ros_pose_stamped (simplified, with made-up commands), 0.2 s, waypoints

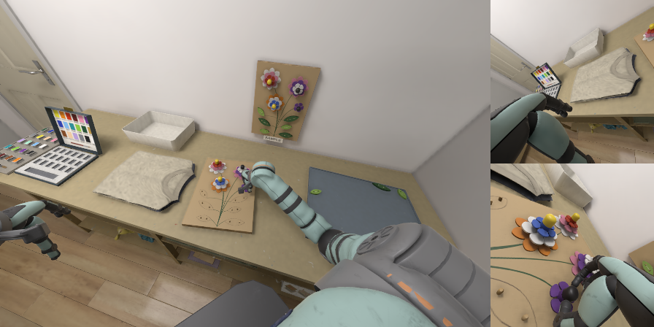R 480 -288 31, 0 0 -100, 99 -16 0, 15, tips 15 20 91, 15 57 91, 6 38 54. L 419 206 253, 0 0 -100, -100 0 0, 81, tips 13 10 103, 18 -89 104, 3 -90 105. Base. Head -30 40. Camera 114 -42 606, 60 -38 -70, -50 -87 5
right_pose: {position: {x: 0.4800, y: -0.2884, z: 0.0312}, orientation: {x: 0.762, y: 0.648, z: 0.001, w: 0.002}}
right_gripper: {position: 0.0145}
right_thumb: {thumb_x: 0.0148, thumb_y: 0.0203, thumb_z: 0.0905}
right_index: {index_x: 0.0148, index_y: 0.0572, index_z: 0.0914}
right_middle: {middle_x: 0.0056, middle_y: 0.0375, middle_z: 0.0536}
left_pose: {position: {x: 0.4193, y: 0.2062, z: 0.2528}, orientation: {x: 0.707, y: -0.707, z: -0.001, w: 0.001}}
left_gripper: {position: 0.0806}
left_thumb: {thumb_x: 0.0128, thumb_y: 0.0103, thumb_z: 0.1033}
left_index: {index_x: 0.0178, index_y: -0.0891, index_z: 0.1043}
left_middle: {middle_x: 0.0034, middle_y: -0.0895, middle_z: 0.1052}
base: {forward: 0.0000, left: 0.0000, turn_left: 0.000}
head: {pan: -0.522, tilt: 0.699}

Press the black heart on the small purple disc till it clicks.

right_gripper: {position: 0.0150}
right_thumb: {thumb_x: 0.0140, thumb_y: 0.0206, thumb_z: 0.0905}
right_index: {index_x: 0.0140, index_y: 0.0585, index_z: 0.0912}
right_middle: {middle_x: 0.0056, middle_y: 0.0359, middle_z: 0.0587}
left_pose: {position: {x: 0.4192, y: 0.2060, z: 0.2529}, orientation: {x: 0.707, y: -0.707, z: 0.000, w: 0.001}}
base: {forward: 0.0001, left: -0.0001, turn_left: 0.000}
head: {pan: -0.519, tilt: 0.699}
